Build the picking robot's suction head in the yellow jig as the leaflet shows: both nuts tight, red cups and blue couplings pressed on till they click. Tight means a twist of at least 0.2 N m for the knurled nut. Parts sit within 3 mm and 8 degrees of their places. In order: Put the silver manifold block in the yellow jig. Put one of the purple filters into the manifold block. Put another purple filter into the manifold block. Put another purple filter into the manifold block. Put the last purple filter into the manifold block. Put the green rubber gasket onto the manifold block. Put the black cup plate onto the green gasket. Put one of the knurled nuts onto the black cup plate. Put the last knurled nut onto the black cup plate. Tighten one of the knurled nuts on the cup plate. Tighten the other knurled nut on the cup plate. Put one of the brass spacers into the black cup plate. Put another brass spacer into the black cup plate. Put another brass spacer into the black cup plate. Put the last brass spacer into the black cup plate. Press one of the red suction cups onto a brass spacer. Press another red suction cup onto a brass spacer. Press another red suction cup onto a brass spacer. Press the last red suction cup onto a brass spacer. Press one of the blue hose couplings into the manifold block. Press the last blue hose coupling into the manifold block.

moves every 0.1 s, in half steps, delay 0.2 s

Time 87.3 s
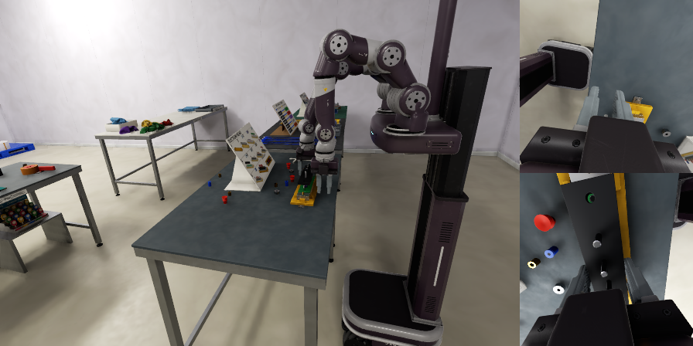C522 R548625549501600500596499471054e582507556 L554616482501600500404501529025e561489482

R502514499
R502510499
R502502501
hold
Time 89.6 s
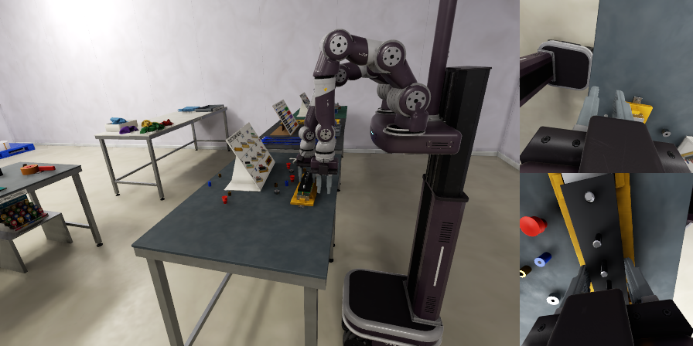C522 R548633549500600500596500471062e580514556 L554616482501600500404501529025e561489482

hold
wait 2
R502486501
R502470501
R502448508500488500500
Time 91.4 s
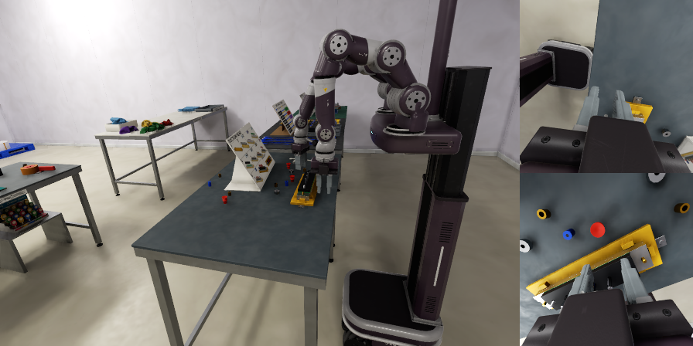C522 R543623571500600500543500590045e580507572 L554616482501600500404501529025e561489482

R489508549500410500500
R489506549501410502500
R492506550502410501500
R492508550502412501500
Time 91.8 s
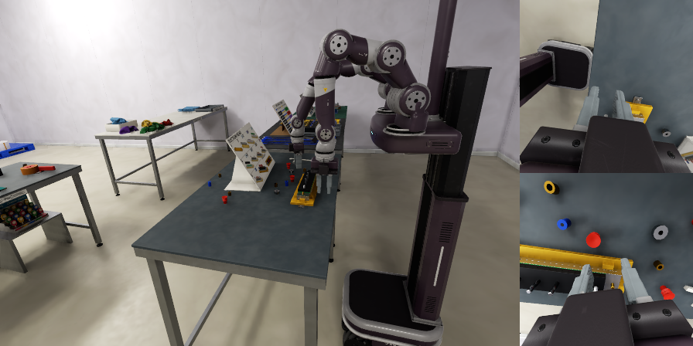C522 R540625581500600499479501598045e579510579 L554616482501600500404501529025e561489482

R489508549502410499500
R489508549500410500500
R491508548500412500500
R491508548502412501500
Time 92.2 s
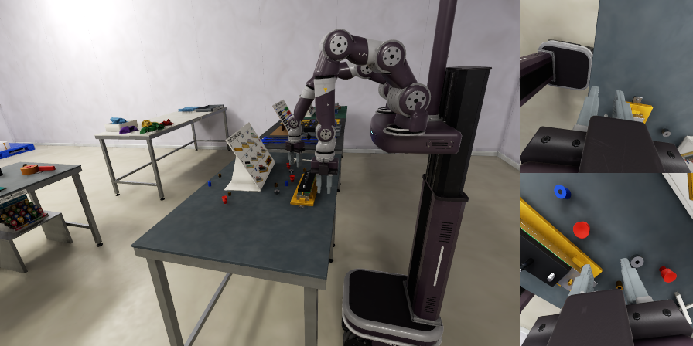C522 R537627592501600500424501564045e578514585 L554616482501600500404501529025e561489482

R491508548502410501500
R494512542501412502500
R493518533501416502500
R497520520500434500500
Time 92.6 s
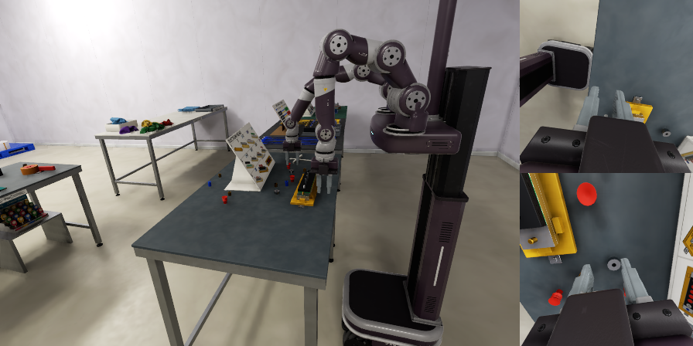C522 R535629602501600500400501505045e578518591 L554616482501600500404501529025e561489482

R500516508502456499500
R501508502502478501500
R502502499501492502500
hold
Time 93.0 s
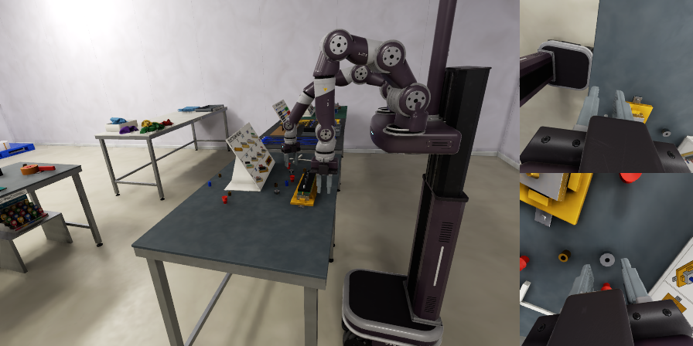C522 R534633606501600500407501463045e577523592 L554616482501600500404501529025e561489482

hold
R502498499
hold
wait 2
R502506499
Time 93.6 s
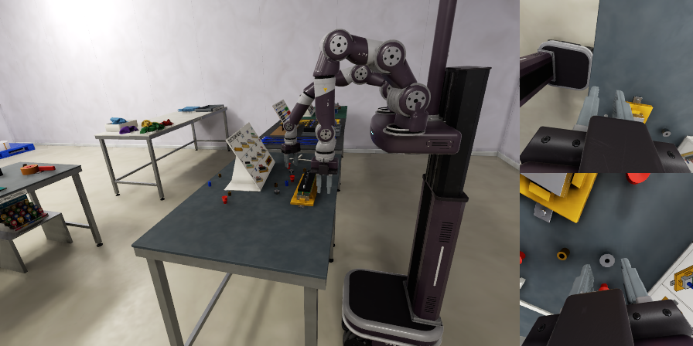C522 R534633605500600500408500461045e577522593 L554616482501600500404501529025e561489482

R502514499
R501528498
R501536498
R502532499
R500520500
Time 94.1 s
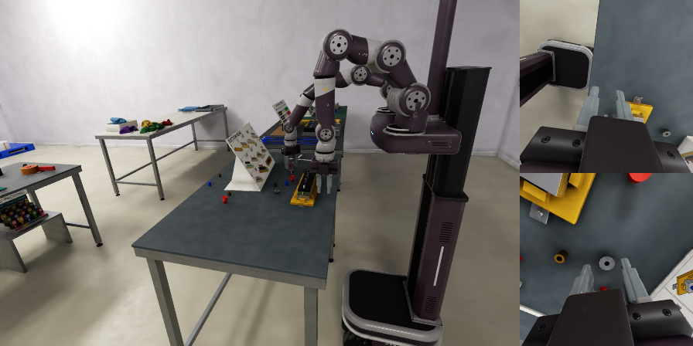C522 R534638605501600500408501461045e576528593 L554616482501600500404501529025e561489482

R502510499
hold
hold
hold
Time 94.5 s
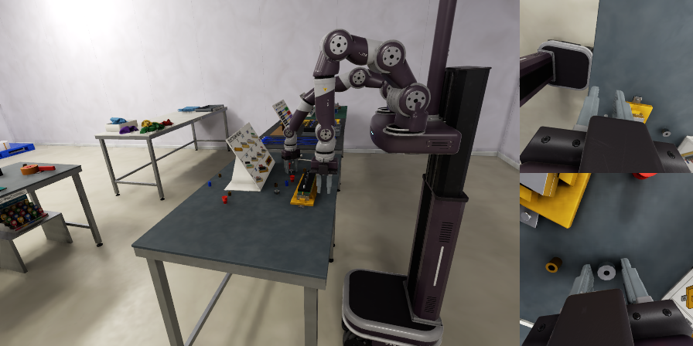C522 R534642605500600500408500461045e576531593 L554616482501600500404501529025e561489482

R502498499500500500460
R502498499500500500460
R502498501500500500470
hold
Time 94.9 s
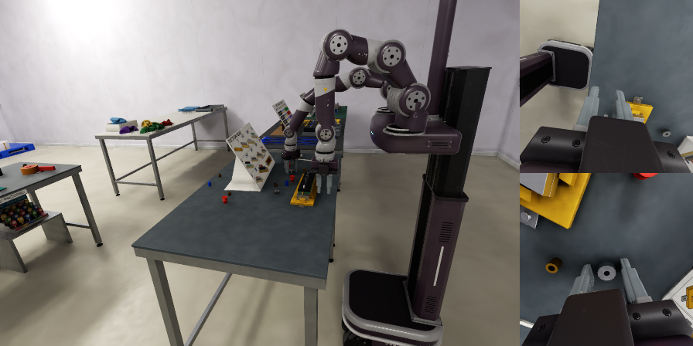C522 R534642605500600500408500461026e576530593 L554616482501600500404501529025e561489482

R502498499
hold
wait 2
R502486499
R502470499
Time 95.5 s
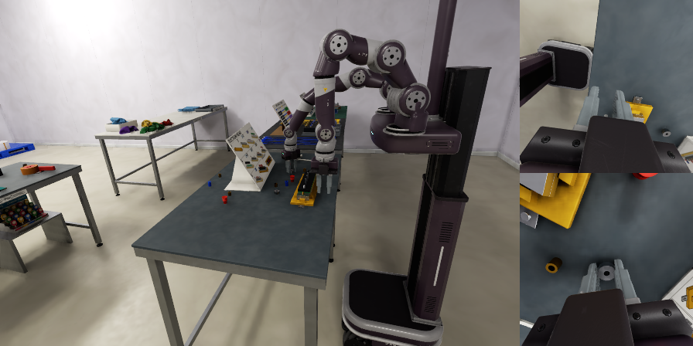C522 R534642605500600500408500461026e576530593 L554616482501600500404501529025e561489482

R504444499
R508426493500498500500
R516426476500488500500
R527442459499478498500
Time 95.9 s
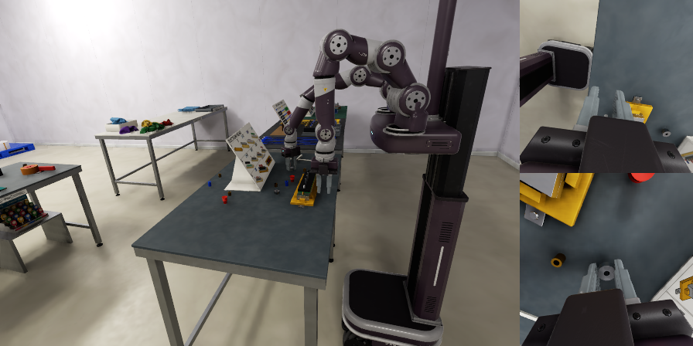C522 R534634605500600500408500461026e577521592 L554616482501600500404501529025e561489482

R537462443499470498500
R542476431499464498500
R547484426499460498500
R547486428499460498500
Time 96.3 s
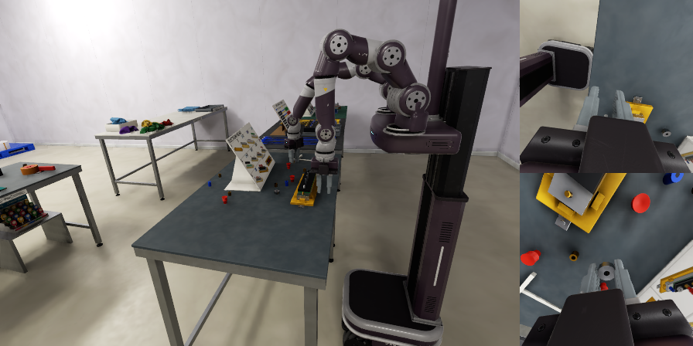C522 R540624596500600501416500446026e580508585 L554616482501600500404501529025e561489482

R547486428498462499500
R545488428498462499500
R541496436500462500500
R535504448500466500500
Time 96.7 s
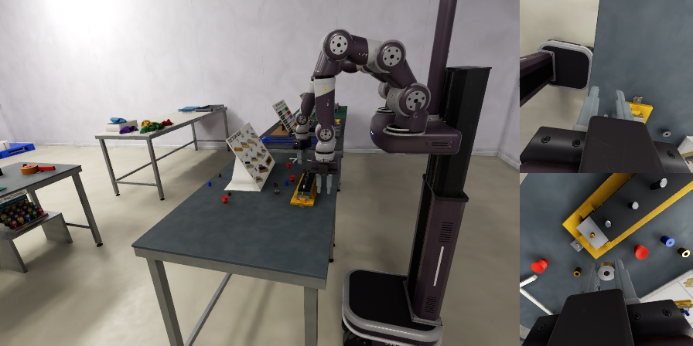C522 R549621580500600500434500425026e584502576 L554616482501600500404501529025e561489482

R522514468498474499500
R511520486498482499500
R504516499500490500500
hold
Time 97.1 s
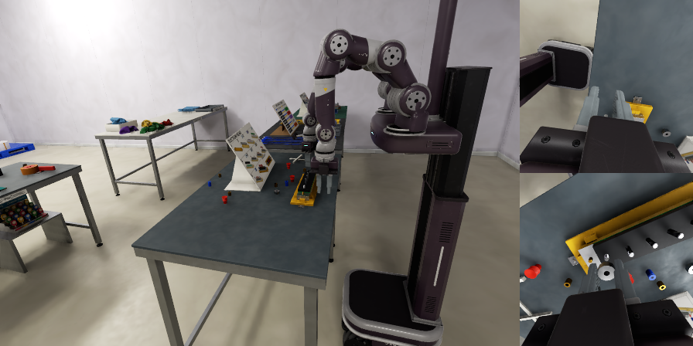C522 R555623571501600500452500412026e584502571 L554616482501600500404501529025e561489482

hold
hold
hold
R502498499
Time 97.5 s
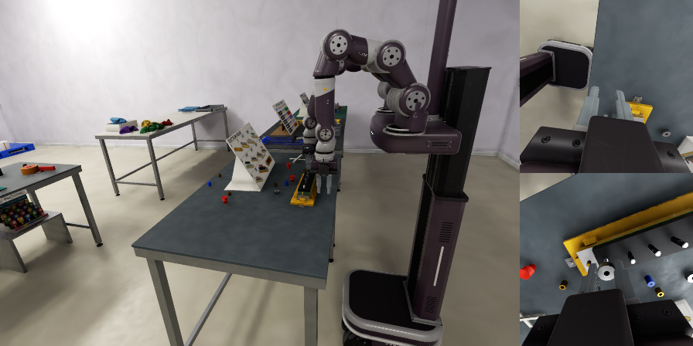C522 R555624571500600500455501411026e584503571 L554616482501600500404501529025e561489482

hold
hold
R502502501498500501500
R502506501
R502510501
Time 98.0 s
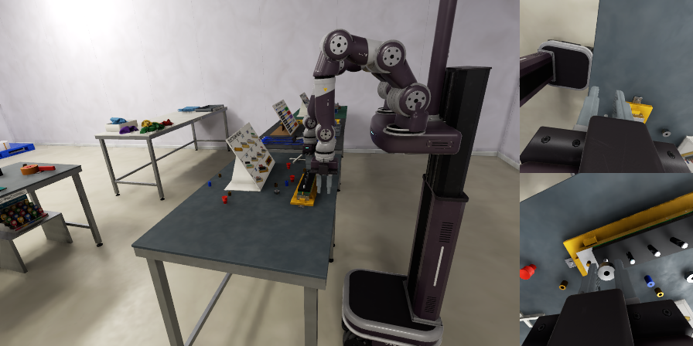C522 R555624571500600500455500411026e584503571 L554616482501600500404501529025e561489482

R502512501
R502512501
R502512501
hold
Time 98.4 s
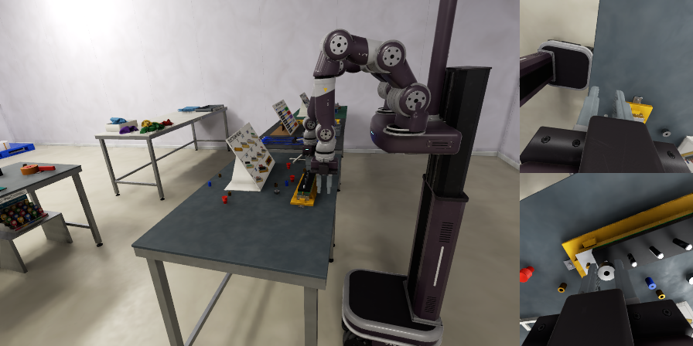C522 R555627571500600500455500411026e583505571 L554616482501600500404501529025e561489482

R502502499
hold
hold
L495500510501494502520
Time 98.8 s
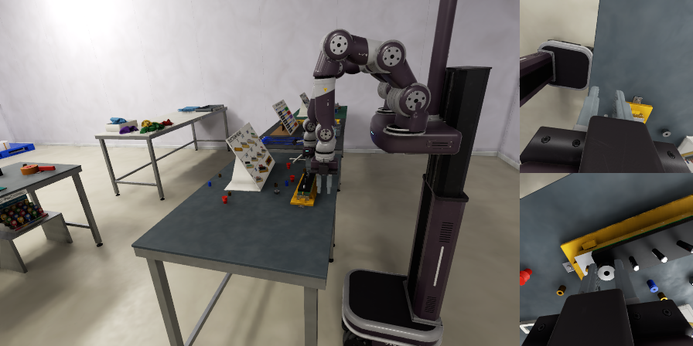C522 R555628571500600500455500411026e582506571 L554616482501600500404501529025e561489482

L486504523501488502500
L471508542500480500500
L457512561500472500500
L448516572500466500500
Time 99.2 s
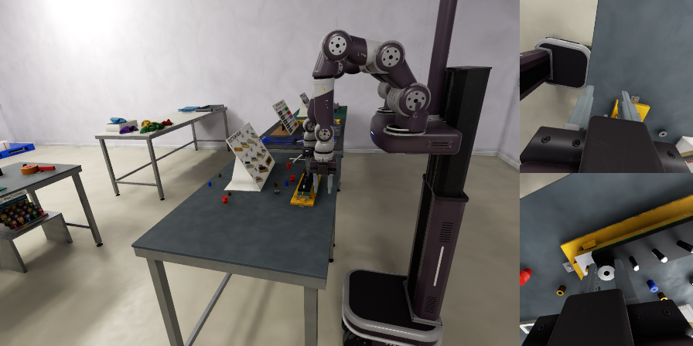C522 R555628571500600500455500411026e582506571 L552617485500600500403500523045e559490486

L446518577500462500500
L444516579501460502500
L444516579502462501500
L442516580502462501500
